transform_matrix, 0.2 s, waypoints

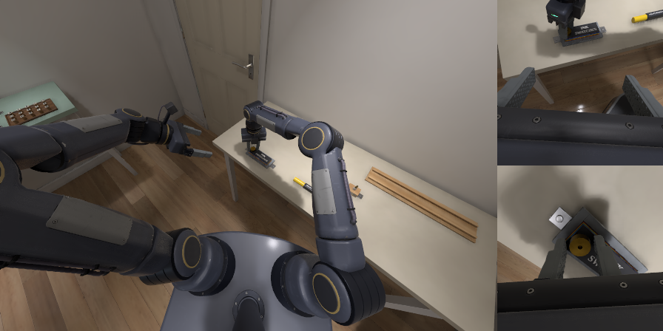R 589 70 38, 0 0 -100, 25 -97 0, 34. L 420 237 233, 43 -61 -67, -81 -58 1, 110. Base. Camera 44 12 683, 56 8 -83, 15 -99 0
right matrix: 0.967 0.254 -0.003 0.589 0.254 -0.967 -0.002 0.070 -0.003 0.001 -1.000 0.038; gripper: 0.034
left matrix: 0.397 -0.812 0.427 0.420 -0.538 -0.583 -0.608 0.237 0.743 0.012 -0.669 0.233; gripper: 0.110
base: 0.000 0.000 0.000

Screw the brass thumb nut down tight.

right matrix: 0.893 0.450 -0.003 0.589 0.450 -0.893 -0.003 0.070 -0.004 0.002 -1.000 0.037; gripper: 0.021
left matrix: 0.396 -0.812 0.428 0.420 -0.539 -0.583 -0.608 0.237 0.743 0.010 -0.669 0.233
